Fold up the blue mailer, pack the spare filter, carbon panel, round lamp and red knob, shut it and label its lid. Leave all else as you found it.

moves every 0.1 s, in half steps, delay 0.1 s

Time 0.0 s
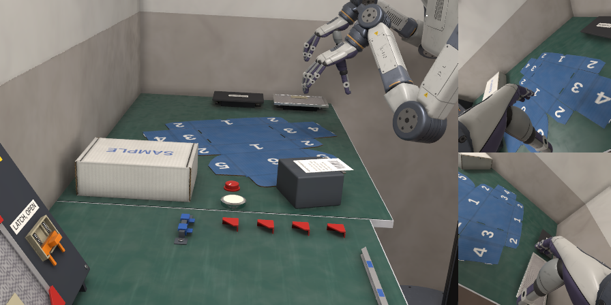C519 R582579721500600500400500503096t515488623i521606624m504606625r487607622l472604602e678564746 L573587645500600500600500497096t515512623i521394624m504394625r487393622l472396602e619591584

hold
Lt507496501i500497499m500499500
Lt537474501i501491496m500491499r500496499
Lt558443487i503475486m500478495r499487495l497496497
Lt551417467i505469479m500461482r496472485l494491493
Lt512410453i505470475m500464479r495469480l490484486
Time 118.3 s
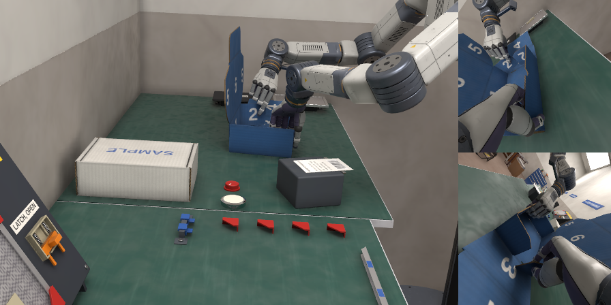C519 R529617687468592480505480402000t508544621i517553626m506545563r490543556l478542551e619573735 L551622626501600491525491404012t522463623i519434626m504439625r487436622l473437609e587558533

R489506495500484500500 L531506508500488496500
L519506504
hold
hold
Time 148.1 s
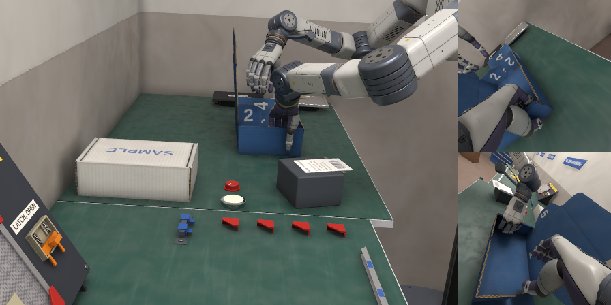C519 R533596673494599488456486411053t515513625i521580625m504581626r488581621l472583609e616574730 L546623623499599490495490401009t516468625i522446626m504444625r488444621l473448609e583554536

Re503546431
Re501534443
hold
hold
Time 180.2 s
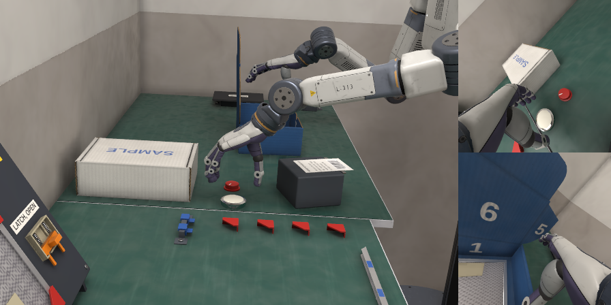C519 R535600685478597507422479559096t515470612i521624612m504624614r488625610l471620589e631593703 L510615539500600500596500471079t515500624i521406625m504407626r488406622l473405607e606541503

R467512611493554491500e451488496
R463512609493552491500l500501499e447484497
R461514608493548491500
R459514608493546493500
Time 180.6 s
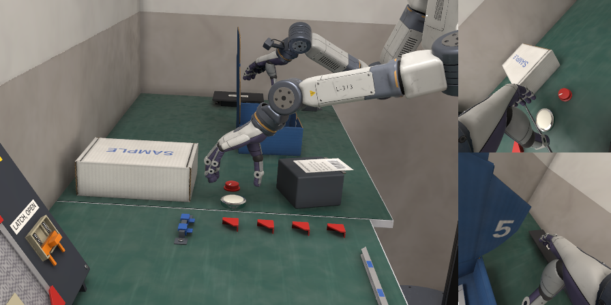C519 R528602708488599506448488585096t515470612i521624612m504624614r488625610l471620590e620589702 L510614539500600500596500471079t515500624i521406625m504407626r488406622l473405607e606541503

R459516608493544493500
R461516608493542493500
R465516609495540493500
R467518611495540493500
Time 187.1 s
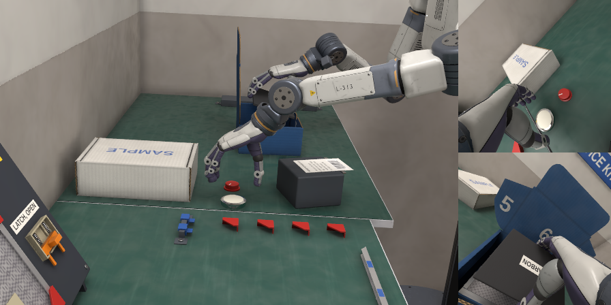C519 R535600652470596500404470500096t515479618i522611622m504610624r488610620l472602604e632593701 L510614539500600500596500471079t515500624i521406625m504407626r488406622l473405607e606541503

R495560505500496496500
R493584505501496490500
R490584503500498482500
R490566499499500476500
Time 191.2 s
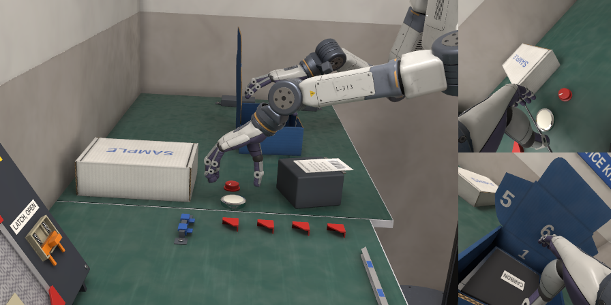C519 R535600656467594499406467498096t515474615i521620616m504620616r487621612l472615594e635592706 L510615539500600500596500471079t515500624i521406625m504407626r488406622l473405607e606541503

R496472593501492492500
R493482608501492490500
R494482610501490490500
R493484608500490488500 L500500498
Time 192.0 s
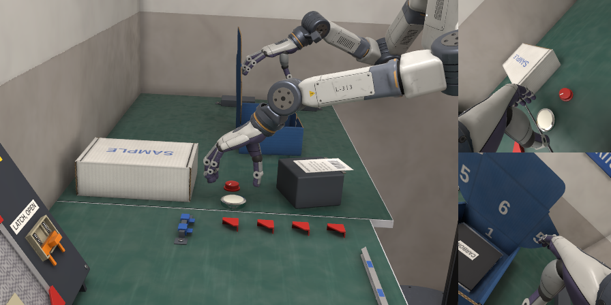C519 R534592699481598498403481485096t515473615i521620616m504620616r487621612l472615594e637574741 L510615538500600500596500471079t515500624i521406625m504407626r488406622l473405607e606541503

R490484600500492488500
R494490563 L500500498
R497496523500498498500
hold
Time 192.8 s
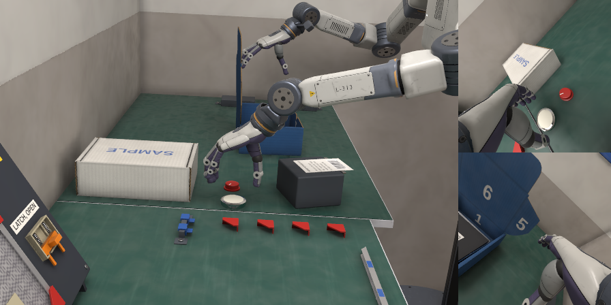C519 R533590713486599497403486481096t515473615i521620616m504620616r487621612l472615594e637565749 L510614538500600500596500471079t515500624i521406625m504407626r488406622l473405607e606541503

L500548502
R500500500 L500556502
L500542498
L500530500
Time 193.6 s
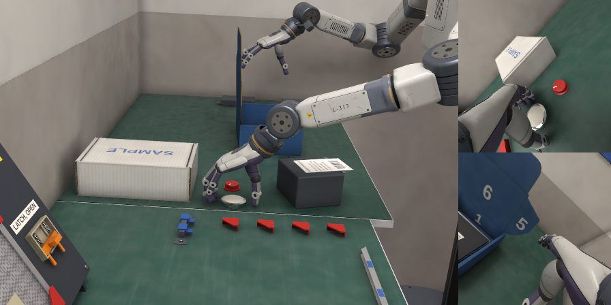C519 R533589713486599497403486481096t515473615i521620616m504620616r487621612l472615594e637565749 L509626538500600500596500471079t515500624i521406625m504407625r488406622l473405607e604546507

Lt500492500i500506500m500506500r500506500l500505502
Lt500486500i500512500m500512500r500512500l500511502
Lt500487500i500512500r500512500l500511502
Lt500488500i500511500m500512500r500512500l500513500
Lt500500501i501500500m501500500r500505500l500504500
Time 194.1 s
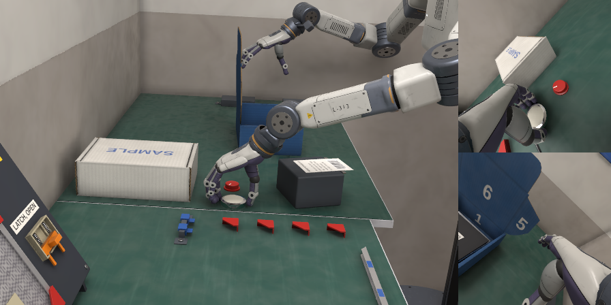C519 R533590713486599497403486481096t515473615i521620616m504620616r487621612l472615594e637565749 L509626538500600500596500471053t515486624i521419625m504418625r488419622l473418609e604546507

Lt500495500i500502500m500501500r500504500l500503500
Lt501489499i500505500m500501500
Lt501482497i499509499m500505499r500502500l500502500
Lt501485497i500509499
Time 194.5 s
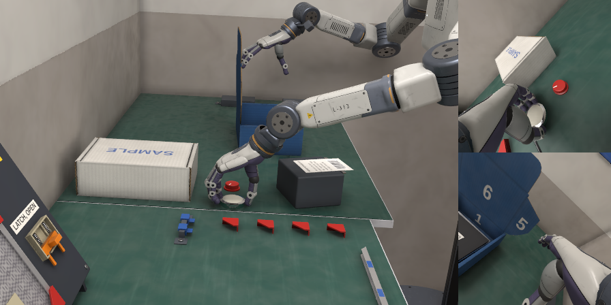C519 R533589713486599497403486481096t515473615i521620616m504620616r487621612l472615594e637565749 L510626538500600500596500471049t515483624i521419626m504418625r488423622l473421609e604546507

Lt501484498i500512499m500508499r500503500l500503500
hold
hold
L507474525t501484497
L516448550500498500500
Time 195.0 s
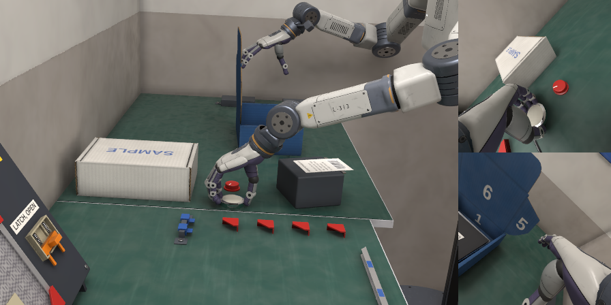C519 R533590713486599497403486481096t515473615i521620616m504620616r487621612l472615594e637565749 L510626539500600500596500471048t515483625i522420626m504419625r488426622l473424609e605546506

L522438576
L528452591
L529462601
L529466603
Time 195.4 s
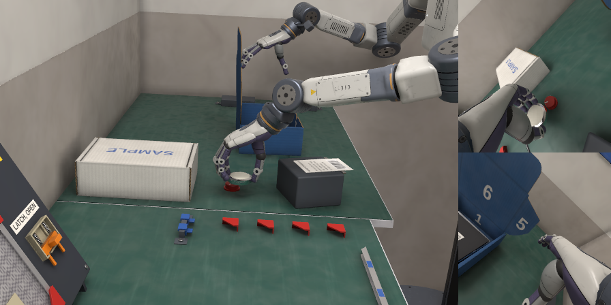C519 R533589713486599497403486481096t515473615i521620616m504620616r487621612l472615594e637565749 L515615555500600500596500472048t515483624i522421626m504419625r488426622l473424609e605545506

L529470601500498500500
L529472603e475516525
L529476605e468518532
L527478605e465522541
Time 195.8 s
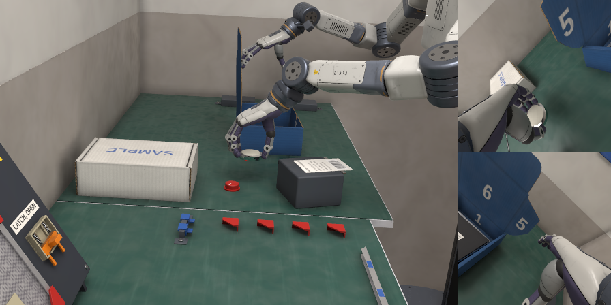C519 R533589713486599497403486481096t515473615i521620616m504620616r487621612l472615594e637566749 L522608579499600500596501473048t515483624i522421626m504419625r488426622l473424609e600549511

L527482605500498498500e466526547
L528482607e463528555
L528486607e461528561
L528488607e462530567
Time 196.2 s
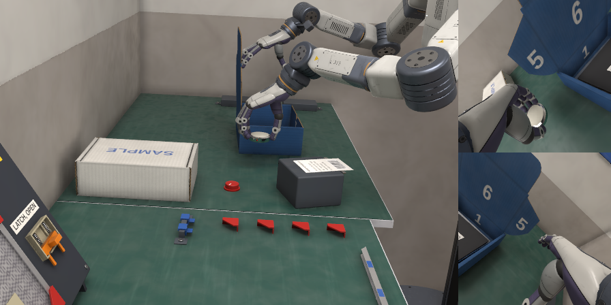C519 R533589713486599497403486481096t515473615i521620616m504620616r487621612l472615594e637565749 L527605598500600500597500474048t515483624i522421626m504419625r488426622l473424609e593554522

L526490608500500500500e461528573
L524492608502498500500e464526579
L522494608e464522585
L524496610e467520591
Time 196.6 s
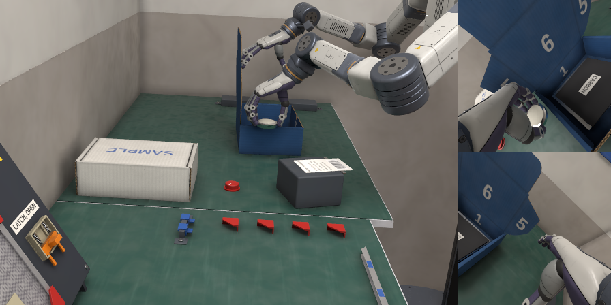C519 R533589713486599497403486481096t515473615i521620616m504620616r487621612l472615594e637566749 L532603620500600500597500475048t515483624i522421626m504419625r488426622l473424609e585560538

L524496608e471518594
L519496600e477512592
L512498565
L505498526
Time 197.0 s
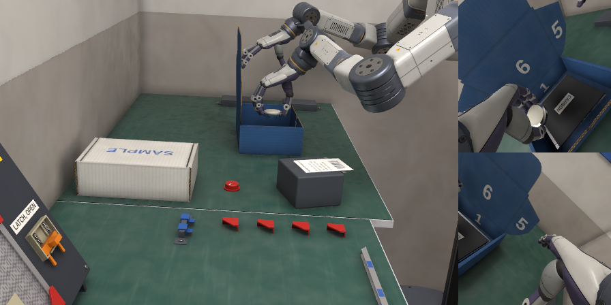C519 R533589713486599497403486481096t515473615i521620616m504620616r487621612l472615594e637566749 L537602642500600500597500475048t515483624i522421626m504419625r488426622l473424609e581562555

L500500500500498502500
L500500496
L500500498500500500500
hold
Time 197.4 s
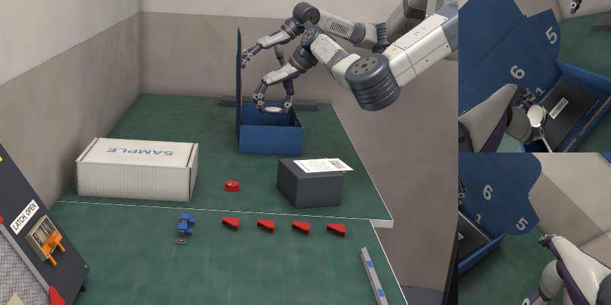C519 R533589713486599497403486481096t515473615i521620616m504620616r487621612l472615594e637566749 L537602643499600500597501476048t515483624i522421626m504419625r488426622l473424609e581563556

L500506500
L500538500500498500500
L502572502
L504582503
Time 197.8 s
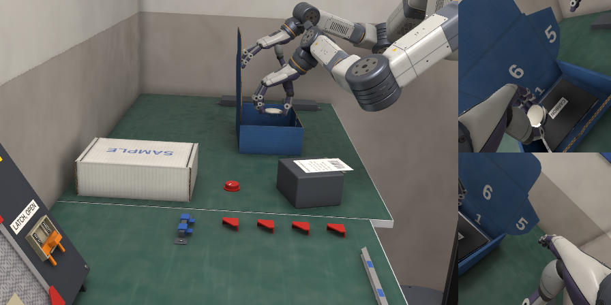C519 R533589713486599497403486481096t515473615i521620616m504620616r487621612l472615594e637566749 L537607643500600500597500476048t515483624i522421626m504419625r488426622l473424609e583565556

L502570502
L500548500e508512503
L500530500e504504501
L500512500
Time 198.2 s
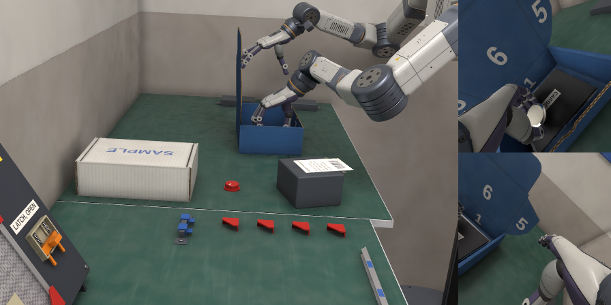C519 R533590713486599497403486481096t515473615i521620616m504620616r487621612l472615594e637566749 L537620643500600500597500476048t515483624i522421626m504419625r488426622l473424609e586569557

hold
hold
L500500500
hold
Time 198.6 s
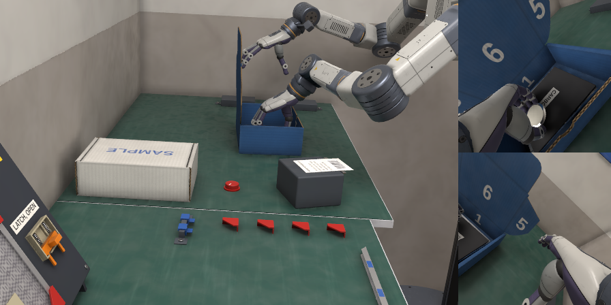C519 R533590713486599497403486481096t515473615i521620616m504620616r487621612l472615594e637565749 L537621643500600500597500476048t515483624i522421626m504419625r488426622l473424609e586569557

Lt500492499i499505499m501503499
Lt500499500i500501500m500501500
Lt500502500i500498500m500498500r500498500l500498500
Lt500504500i500496500m500496500r500495500l500495500
Lt500511500i500490500m500490500r500486500l500488500
Ll500488500
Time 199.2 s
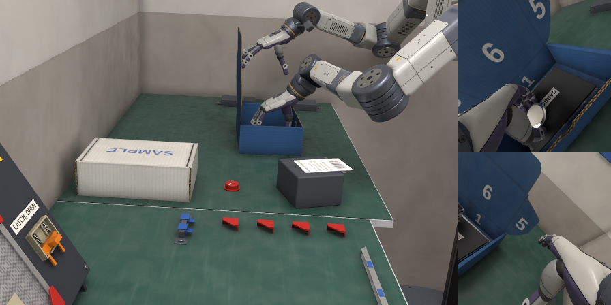C519 R533590713486599497403486481096t515473615i521620616m504620616r487621612l472615594e637565749 L537621643500600500597500476058t515488625i521416626m504415625r488420622l473418610e586569557

Lt500507500i500496500m500496500
Lt500502500
L500496500m500502500
L500486500
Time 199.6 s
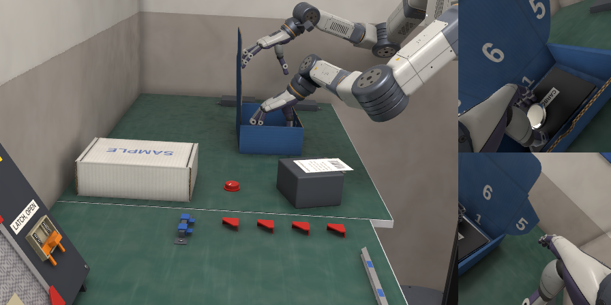C519 R533590713486599497403486481096t515473615i521620616m504620616r487621612l472615594e637565749 L537621643500600500597500476069t515495625i521411626m504411625r488412622l473412609e586569557

L500484500t500499500
L500490500
hold
hold
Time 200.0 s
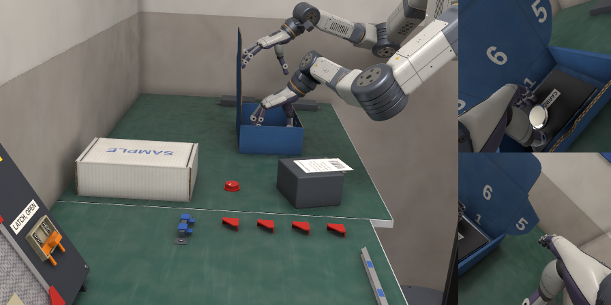C519 R533589713486599497403486481096t515473615i521620616m504620616r487621612l472615594e637565749 L537619643500600500597500476068t515495625i521412626m504412625r488412622l473412609e586568557

L498454500t500496500i500504500m500504500r500503500l499501500
L500414496
L501416472t500501500i500499500m500500499e482468468
L501448439t500496500i499501500m500501500l499498499e495472442
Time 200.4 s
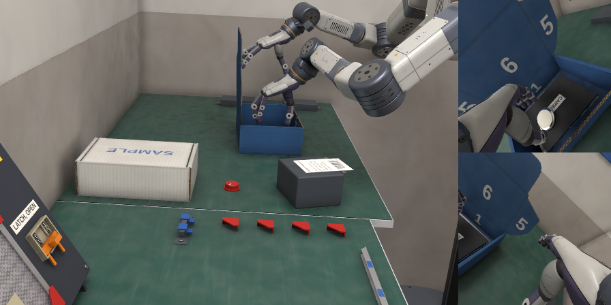C519 R533590713486599497403486481096t515473615i521620616m504620616r487621612l472615594e637565749 L537605639500600500597501476064t515493625i521413626m504414625r488414622l473416611e583564554

L495478410t500501500i500499500
L487496397500502498500t501494500i500504500m500503500
L480508392t501488499i500507499m500504499
L472512391500502500500t501484498i500508499m500505499e533474411
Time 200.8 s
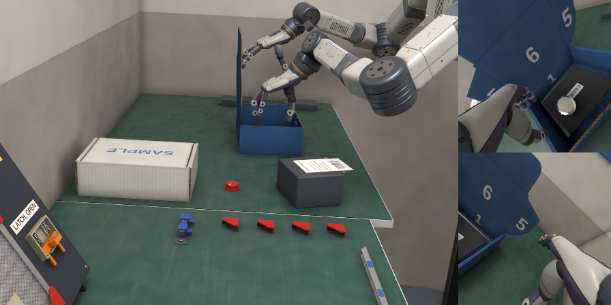C519 R533589713486599497403486481096t515473615i521620616m504620616r487621612l472615594e637566749 L535604621500600500597500476056t515487625i521417626m504417625r488414622l473416611e587560536

L467514395500502500500t500504500i500499500m500499501e532470419
L461516396500502500500m500497501e532470432
L457518397500502500500e531472440
L457518401500502500500i500498500
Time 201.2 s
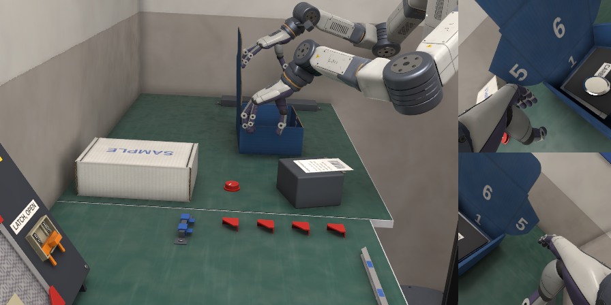C519 R533589713486599497403486481096t515473615i521620616m504620616r487621612l472615594e637565749 L527607600500600500597500474059t515490625i521416626m504416626r488415622l473416611e594554521

L455518399
L453518401500502500500
L453520401
L453518399500502502500
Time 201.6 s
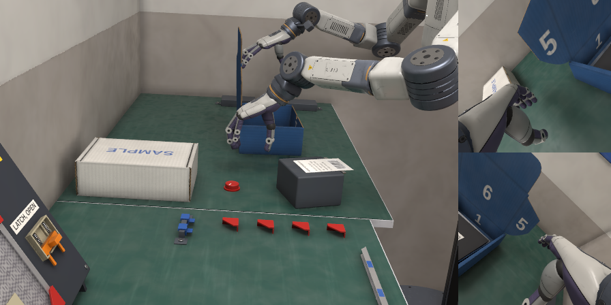C519 R533589713486599497403486481096t515473615i521620616m504620616r487621612l472615594e637566749 L517611579500600500596500473061t515491625i521416626m504415626r488415622l473416611e598550513

L455518399
L460514406500502500500e506478483
L474508437e501482490
hold
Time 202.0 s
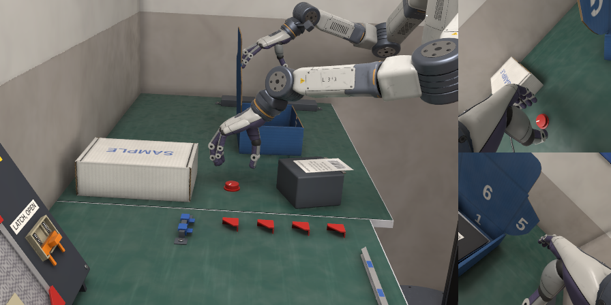C519 R533589713486599497403486481096t515473615i521620616m504620616r487621612l472615594e637565749 L509614561500600501596500471061t515491625i521416626m504415626r488415622l473416611e600546510

L500502498
hold
hold
L500526502
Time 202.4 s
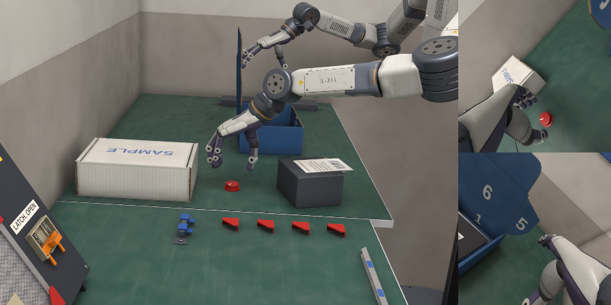C519 R533590713486599497403486481096t515473615i521620616m504620616r487621612l472615594e637565749 L509614560500600500596500471061t515491625i521416626m504415626r488415622l473416611e600546510

L500550502
L500556502
L500542502
L500528502
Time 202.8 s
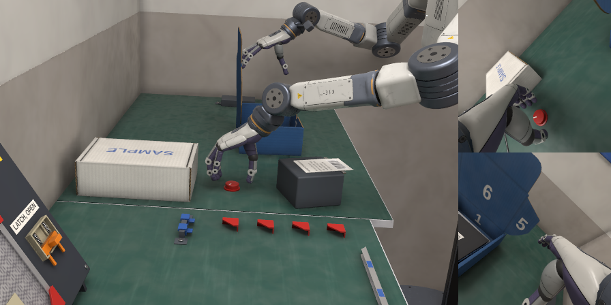C519 R533590713486599497403486481096t515473615i521620616m504620616r487621612l472615594e637566749 L509624561500600500596500471061t515491625i521416626m504415626r488415622l473416611e599550512

L500520500
hold
hold
L500500500
